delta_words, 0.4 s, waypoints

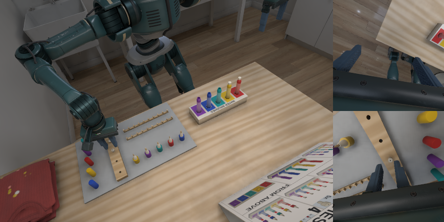R -292 572 356, 0 100 -1, -98 0 -21, 24. L 373 396 767, 0 100 0, -78 0 -62, 110. Base. Camera 640, -11 75 65, 99 14 0

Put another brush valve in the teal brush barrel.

R left 6 down 14 near 2 tipaway 0 L left 1 B500500500
